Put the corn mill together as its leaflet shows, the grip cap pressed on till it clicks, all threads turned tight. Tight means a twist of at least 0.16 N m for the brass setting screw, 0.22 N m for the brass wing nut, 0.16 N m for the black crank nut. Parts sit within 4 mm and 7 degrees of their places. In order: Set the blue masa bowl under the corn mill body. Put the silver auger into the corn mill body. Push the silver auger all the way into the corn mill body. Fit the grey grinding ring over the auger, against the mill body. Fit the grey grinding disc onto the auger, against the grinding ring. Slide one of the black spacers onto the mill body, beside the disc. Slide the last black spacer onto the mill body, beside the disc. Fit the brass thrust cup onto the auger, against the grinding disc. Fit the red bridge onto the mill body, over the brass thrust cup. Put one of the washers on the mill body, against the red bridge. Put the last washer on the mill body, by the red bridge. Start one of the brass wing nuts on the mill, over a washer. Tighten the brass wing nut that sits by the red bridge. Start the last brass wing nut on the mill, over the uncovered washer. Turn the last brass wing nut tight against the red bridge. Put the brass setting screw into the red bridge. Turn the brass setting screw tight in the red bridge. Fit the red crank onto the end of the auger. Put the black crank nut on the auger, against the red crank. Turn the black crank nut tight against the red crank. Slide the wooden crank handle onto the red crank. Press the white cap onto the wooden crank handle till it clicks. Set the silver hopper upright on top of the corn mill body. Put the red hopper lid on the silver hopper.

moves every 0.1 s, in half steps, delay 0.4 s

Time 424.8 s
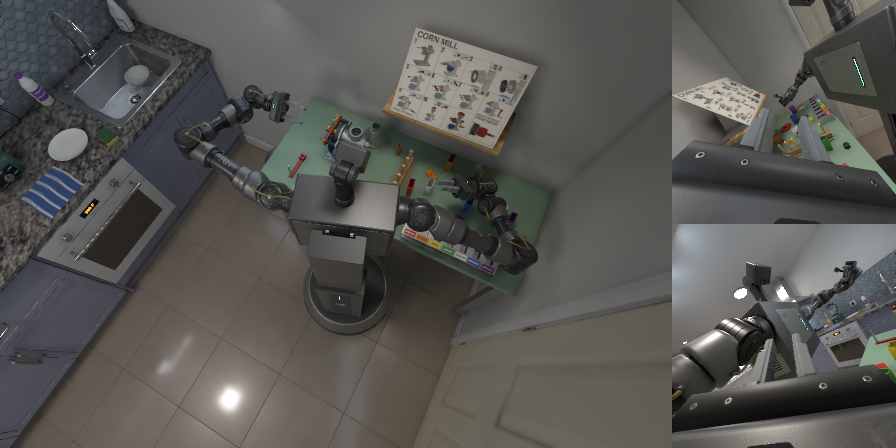C568 R581798402408461490476535591024e642805332 L454768464588500453468574441041e349767438

B499500499
B493500490
B483500475
L502498494 B470501457
L503496490 B460502443
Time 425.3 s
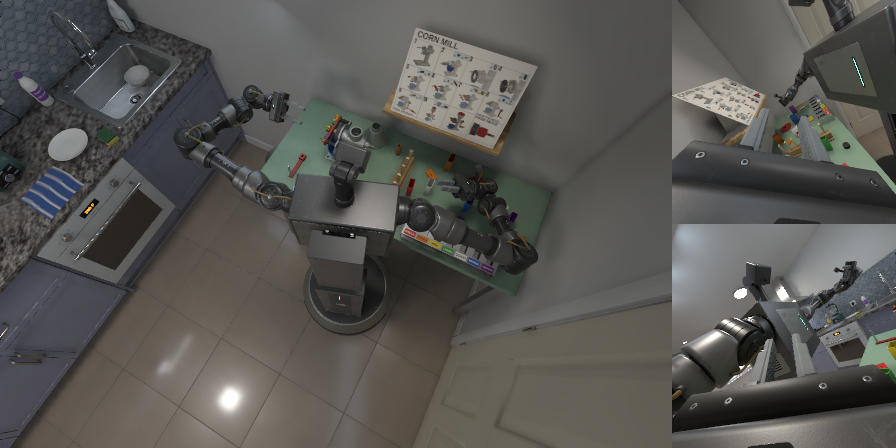C568 R581798402408461490476535591024e642805332 L454768464588500453468574441041e349768438

R502498488 B452503432
L502498494 B448503427
R499500497 B447504426
B450503430
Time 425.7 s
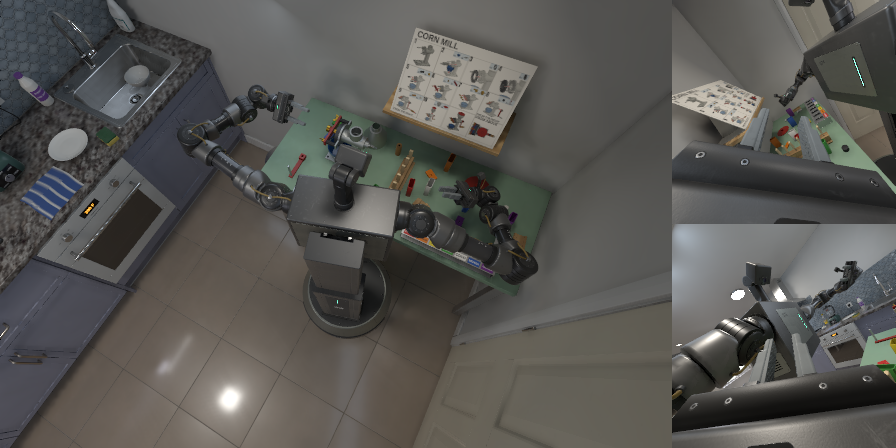C568 R582798392408462496481535592024e639805317 L459769461585500448465574442041e353768440

B455503438
B463502450
B474501464
R499500508 L500502506 B486501482
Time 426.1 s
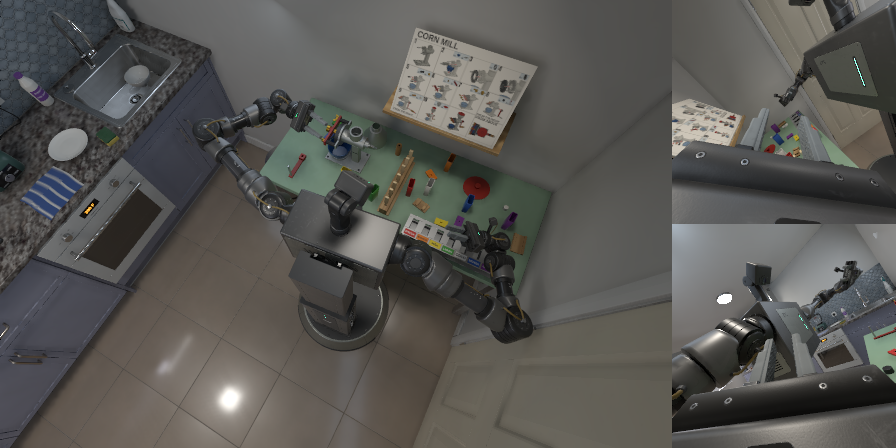C568 R582798351409461515500534594024e622805267 L475768444573500431454574451041e367767446

R501500511 L499502510 B492501497
B486500509
B472500518
R494498492 B457499526
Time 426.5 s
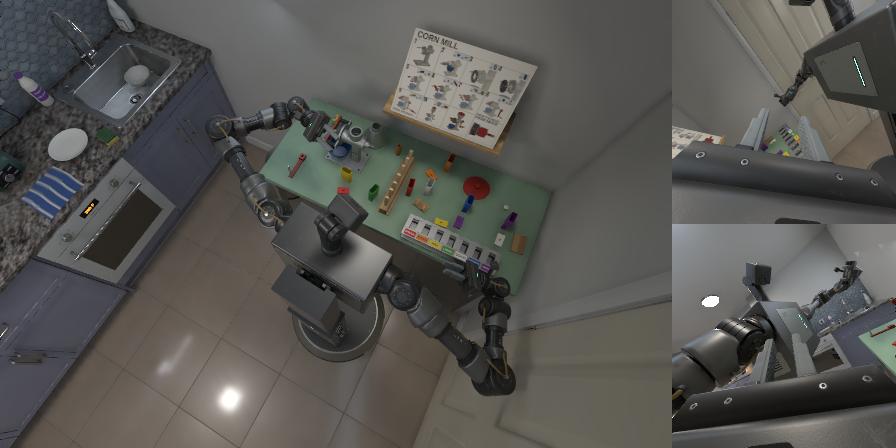C568 R575798321412461528515534593024e603805233 L484768429561500421447574459041e378767449

R490496486 L487494483 B446499532
B438498538
B437498538
B438498538
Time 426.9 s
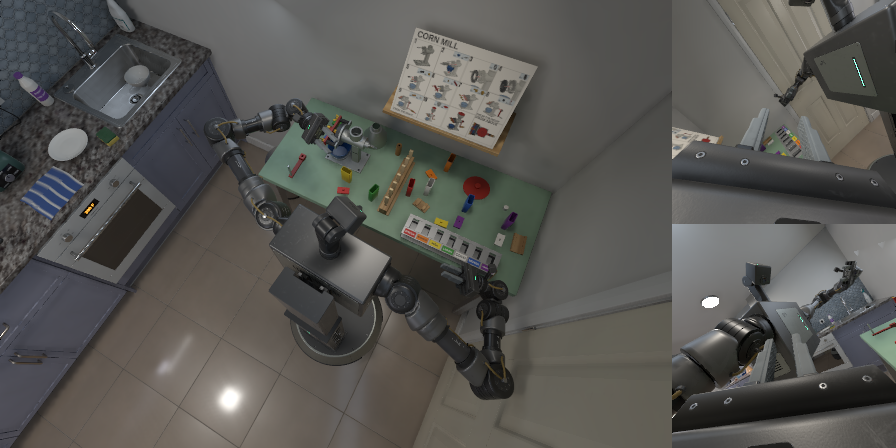C568 R574798320412461528514535593024e600805229 L482769428562500421447573458041e372767442

B443498533
B452499528
B464499521
B478500512
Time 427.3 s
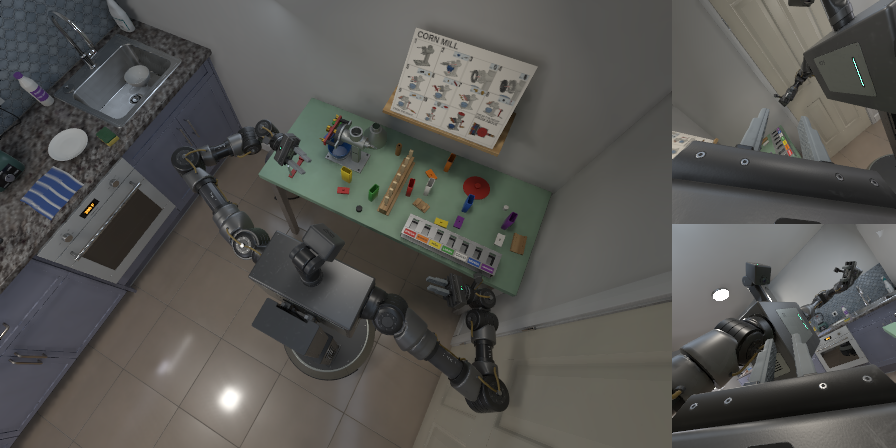C568 R559798307410462518504534594024e596805222 L455768405570500428452574453041e348768411

R506502508 L507504511 B493500507
B506500509
L506502508 B517500520
B526501535
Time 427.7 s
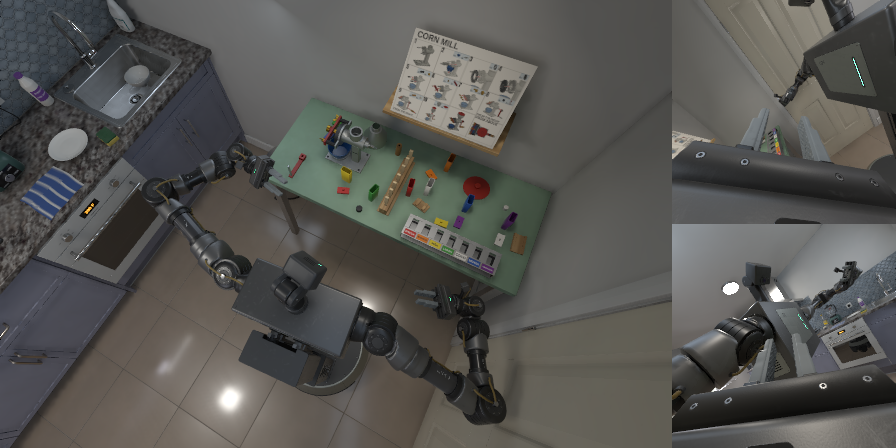C568 R548798296408462511497534594024e593805215 L437768385576500435456574450041e330768383

R498500506 L497500503 B534501547
B541502558
L496502505 B548503566
B553503574
